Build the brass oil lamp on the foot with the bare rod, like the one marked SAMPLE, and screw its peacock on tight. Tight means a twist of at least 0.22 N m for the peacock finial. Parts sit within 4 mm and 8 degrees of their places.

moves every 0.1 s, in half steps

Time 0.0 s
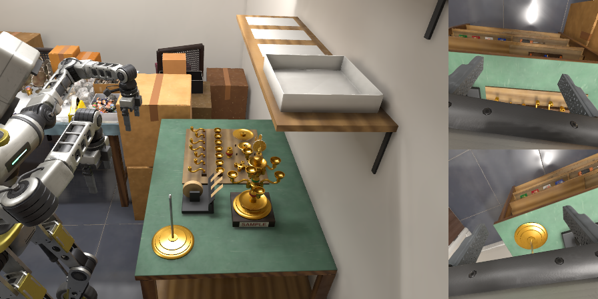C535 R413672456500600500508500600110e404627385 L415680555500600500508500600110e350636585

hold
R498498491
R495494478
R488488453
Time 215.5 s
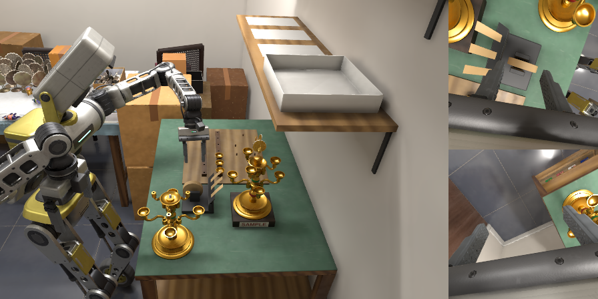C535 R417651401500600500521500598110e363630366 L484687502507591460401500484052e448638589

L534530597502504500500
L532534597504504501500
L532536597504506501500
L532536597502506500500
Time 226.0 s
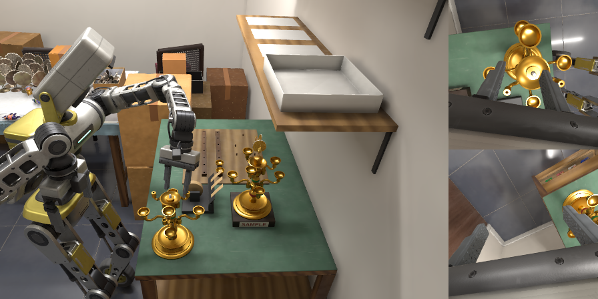C535 R417651401500600500521500598110e363630366 L475670447490594468404499528050e458627533

L536502601
L536512601500500502500
L536518599498500502500
L534524597
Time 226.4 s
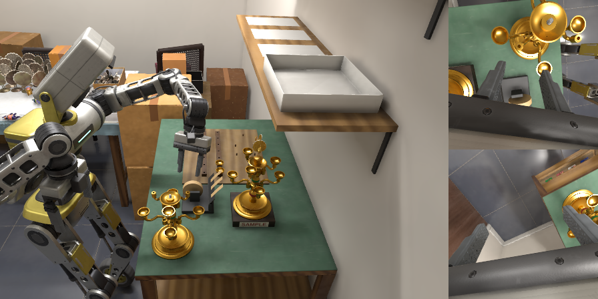C535 R417651401500600500521500598110e363630366 L481671466489594467404499528050e460629553

L534526597
L534530597500502500500e488518573
L534534597
L533536595
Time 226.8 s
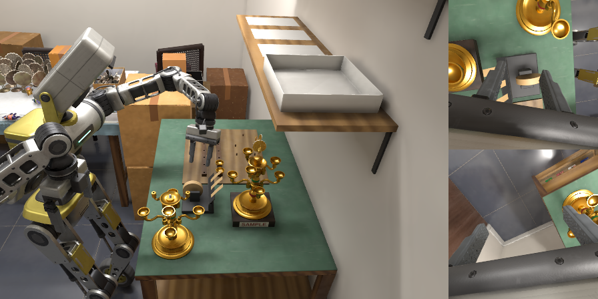C535 R417651401500600500521500598110e363630366 L490678490489593466404499529050e457634569

L533538593500500500500
L533542593
L533544593498500500500
L532548588
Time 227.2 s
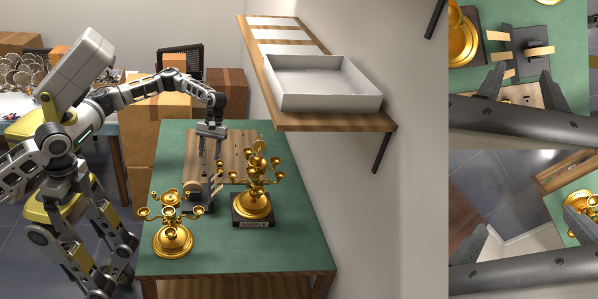C535 R417651401500600500521500598110e363630366 L497687510489593465404500529050e453641581

L532552587
L532556585500500500500e485520528
L531562582
L528568578498500500500
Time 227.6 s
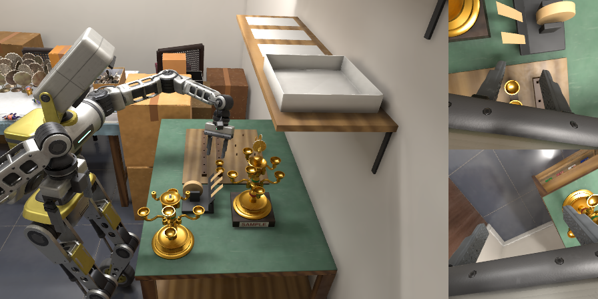C535 R417651401500600500521500598110e363630366 L504699528489593464404500529050e450646588

L525574571
L519578554500500500500
L514576537
L507560517
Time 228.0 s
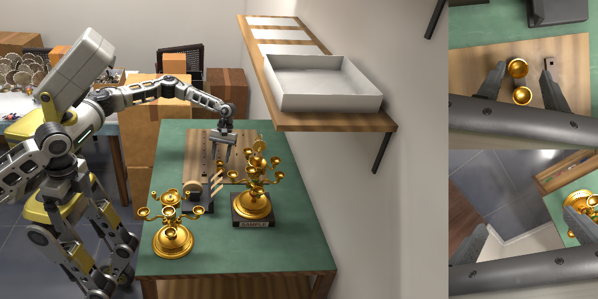C535 R417651401500600500521500598110e363630366 L508714539489592464404500529050e449654589

L502538502
L500518498
hold
hold
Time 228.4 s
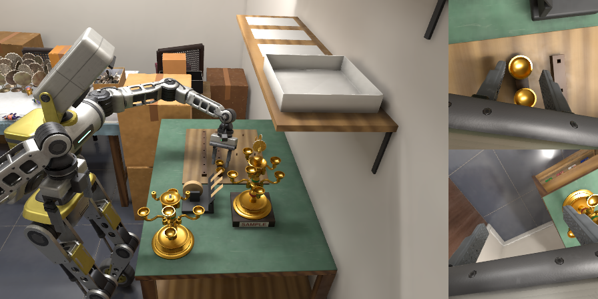C535 R417651401500600500521500598110e363630366 L508721541489593464404500529050e450656589

hold
L501506496
L503516494
L503526492500502500500
L501532492
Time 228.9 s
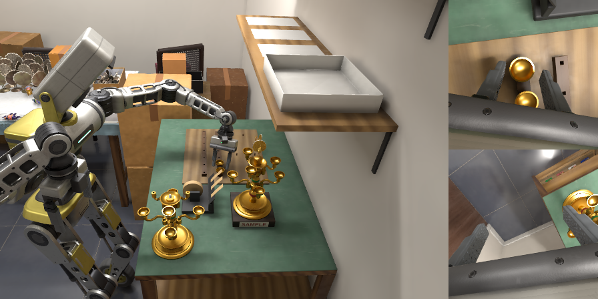C535 R417651401500600500521500598110e363630366 L509724540489593464404500530050e451657588

L499528494
L498520498
hold
L500502500
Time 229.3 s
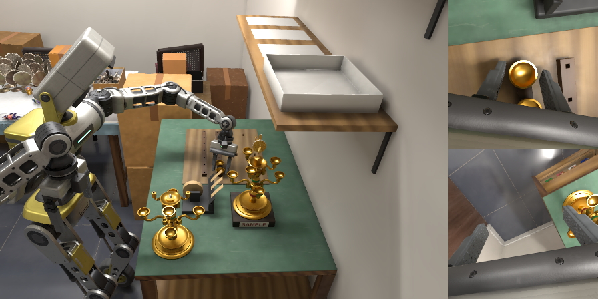C535 R417651401500600500521500598110e363630366 L509728539489593464405500530050e451659587

hold
L500500500
L500500500500500500460
L500500500500500500460
L500500500500500500460
